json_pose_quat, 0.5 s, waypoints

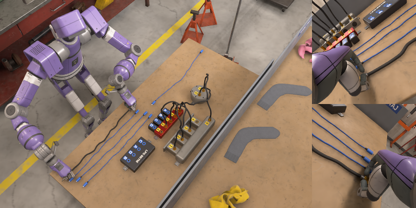R 491 -518 5, 0 0 -100, 100 3 0, 7, tips 18 31 105, 18 63 107, 6 43 74, -10 40 66. L 477 18 15, 0 0 -100, -100 3 0, 0, tips 18 -36 104, 19 -57 105, 6 -43 73, -10 -40 64. Base. Camera 1286 -646 1639, -36 41 -84, 78 63 -3
{"right": {"position": [0.491, -0.518, 0.005], "rotation": [0.002, -0.695, -0.719, -0.002], "gripper": 0.007, "thumb": [0.018, 0.031, 0.105], "index": [0.018, 0.063, 0.107], "middle": [0.006, 0.043, 0.074], "ring": [-0.010, 0.040, 0.066]}, "left": {"position": [0.477, 0.018, 0.015], "rotation": [0.002, 0.696, -0.718, 0.001], "gripper": 0.000, "thumb": [0.018, -0.036, 0.104], "index": [0.019, -0.057, 0.105], "middle": [0.006, -0.043, 0.073], "ring": [-0.010, -0.040, 0.064]}, "base": [0.000, 0.000, 0.000]}

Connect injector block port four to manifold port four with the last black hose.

{"right": {"position": [0.482, -0.514, 0.001], "rotation": [0.003, -0.698, -0.716, -0.004], "gripper": 0.009, "thumb": [0.018, 0.029, 0.106], "index": [0.017, 0.065, 0.107], "middle": [0.006, 0.043, 0.075]}, "left": {"position": [0.477, 0.018, 0.003], "rotation": [0.002, 0.696, -0.718, 0.003], "gripper": 0.009, "thumb": [0.018, -0.030, 0.106], "index": [0.018, -0.064, 0.107], "middle": [0.006, -0.044, 0.075], "ring": [-0.010, -0.040, 0.066]}}
